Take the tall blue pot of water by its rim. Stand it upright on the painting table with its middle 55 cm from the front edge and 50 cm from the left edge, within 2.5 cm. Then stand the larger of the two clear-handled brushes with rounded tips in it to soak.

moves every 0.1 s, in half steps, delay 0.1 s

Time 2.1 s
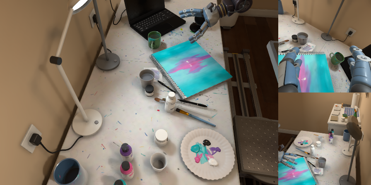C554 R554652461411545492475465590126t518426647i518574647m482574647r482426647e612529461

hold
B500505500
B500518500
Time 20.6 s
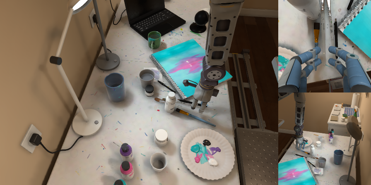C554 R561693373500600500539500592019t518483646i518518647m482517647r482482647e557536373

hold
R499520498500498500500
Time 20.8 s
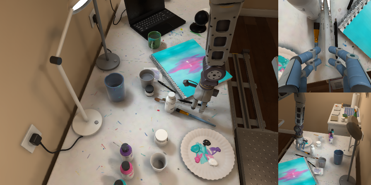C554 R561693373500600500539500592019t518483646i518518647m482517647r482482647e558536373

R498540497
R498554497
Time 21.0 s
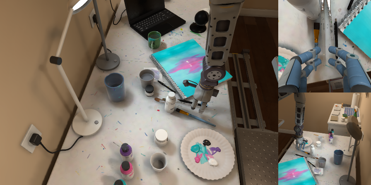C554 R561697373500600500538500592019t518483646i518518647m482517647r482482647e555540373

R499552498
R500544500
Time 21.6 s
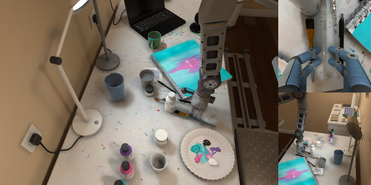C554 R561705372500600500539500592018t518483646i518518646m482517646r482483646e551548373

Rt500503500i500497500m500498500r500502500
Rt500504500i500496500m500496500r500504500
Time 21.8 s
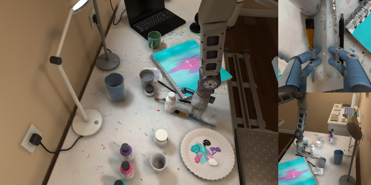C554 R561705372500600500539500592018t518483646i518518646m482517646r482483646e551548373

hold
Rt500504501i500496501m500496501r500504501
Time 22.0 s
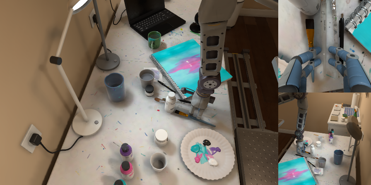C554 R561705372500600500539500592014t518486646i518516646m482516646r482483646e551548373

Rt500504501i500496501m500497501
Rt500505500i500495500m500496500r500504500
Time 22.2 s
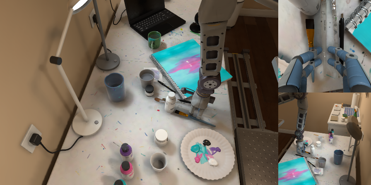C554 R561705372500600500539500592011t518488647i518515647m482515647r482484647e551548373

Rt500506500i500494500m500495500r500505500
Rt500504500i500494500m500495500r500505500
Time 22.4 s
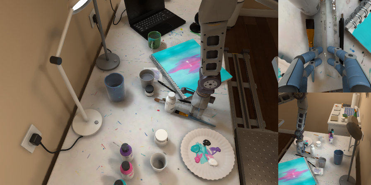C554 R561705372500600500538500592007t518490647i518513647m482513646r482486646e551548373

Rt500501499i500499499m500495500r500505500
Ri500499499m500495500r500505500
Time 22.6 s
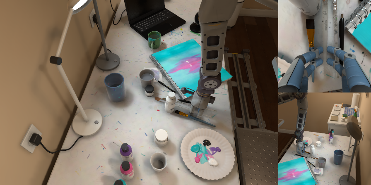C554 R561705372499600500538500592007t518490648i518513647m482511647r482489647e551548373

Rt500503499i500497499m500499500r500501500
Rt500508497i500490497m500492497r500507497
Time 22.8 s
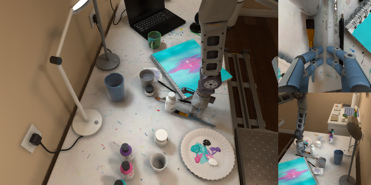C554 R561705372500600500538500592007t518490647i518513647m482511647r482489647e551548373

Rt500512495i500484494m500486494r500513494
Rt500514494i500481492m500483492r500517492
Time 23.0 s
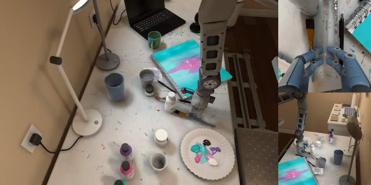C554 R561705372500600500538500592005t518491647i518512647m482511646r482490646e551548373

hold
hold
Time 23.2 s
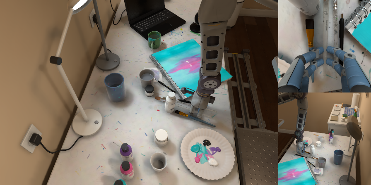C554 R561705372500600501538500592004t518492646i518512646m482510646r482491646e551548373

R500490500499500498500
R500466500
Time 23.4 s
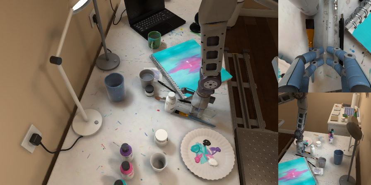C554 R561705372500600500538500592003t518492646i518512647m482510646r482491646e551547373

R498430501
R496404501499502498500
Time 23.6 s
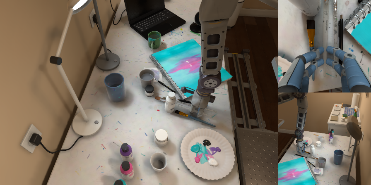C554 R561699372500600500538500592003t518492647i518512647m482510646r482491646e554541373

R484392501500510500500
R471392501500516503500
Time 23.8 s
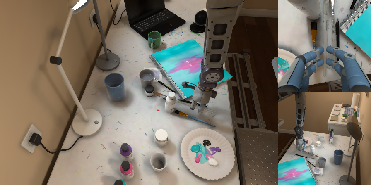C554 R560690373501600500539500592003t518492647i518512647m482510646r482491646e561530372

R455400502498524504500
R443412503495532503500
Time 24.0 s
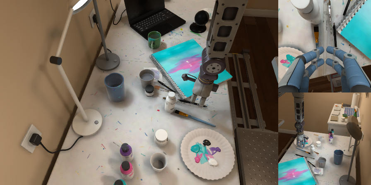C554 R555677373499600500548501588003t518492647i518512647m482510646r482491646e569520371

R435430504491538504500
R435444504489538505500
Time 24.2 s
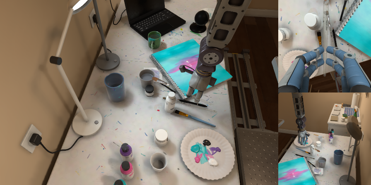C554 R550670373498600498556503582003t518492647i518512647m482510646r482491646e575514371

R436458506488538504500
R436464506487538502500
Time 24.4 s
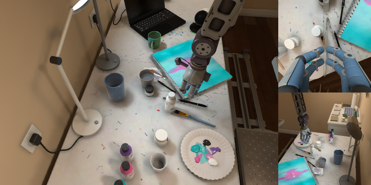C554 R543665373496600495567507574003t518492647i518512647m482510646r482491646e577512372

R437468505485536503500
R439468504483534504500
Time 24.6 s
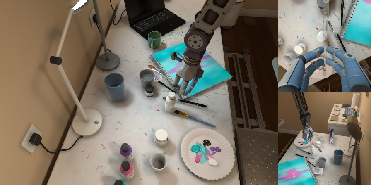C554 R535661374494599489578512561003t518492647i518512647m482510646r482491646e578512373

R439468506481534504500
R439468506479534505500
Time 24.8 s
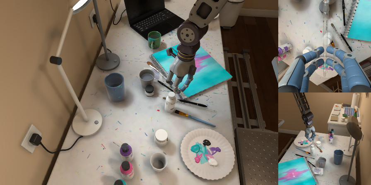C554 R530658374491599486584515553003t518492647i518512647m482510646r482491646e578512375

R440468505478534503500
R441468507478534503500
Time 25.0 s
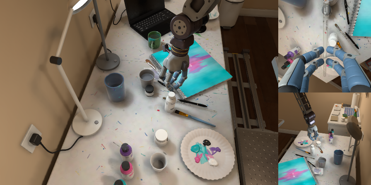C554 R524655374488597479589520541003t518492647i518512647m482510646r482491646e578512377

R441470507476532504500
R441470507475530506500
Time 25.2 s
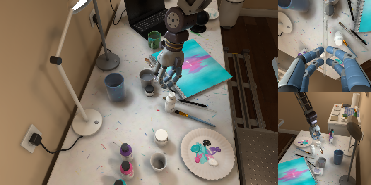C554 R518652375484595473593523528003t518492647i518512647m482510646r482491646e578513379

R440470505473528504500
R440470505472528505500
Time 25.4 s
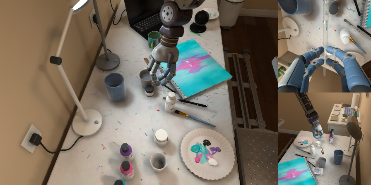C554 R511649375479592467595527515003t518492647i518512647m482510646r482491646e577514381

R440468505472528505500
R441470507469526505500
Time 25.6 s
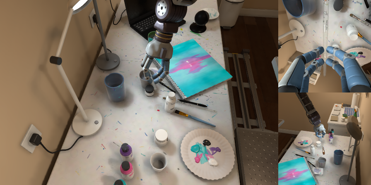C554 R505645376474588460596529503003t518492647i518512647m482510646r482491646e576515383

R440470505469524505500r500514493
R439470506469524507500
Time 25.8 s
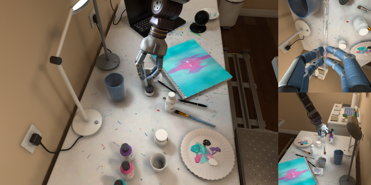C554 R498642376469583453595530490003t518492647i518512647m482510646r482491646e575517385

R440468505469524507500
R440468508467522509500
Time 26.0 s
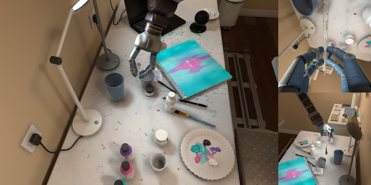C554 R492639376463577448593531479003t518492647i518512647m482510646r482491645e574520388

R437468505467520509500
R437470505467520509500
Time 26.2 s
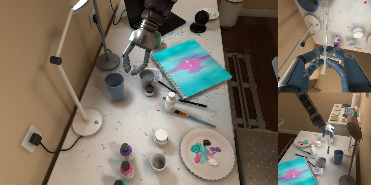C554 R483634377455567441589529466003t518492647i518512647m482510646r482491645e572522390

R437470505465518510500
R439470506464518511500
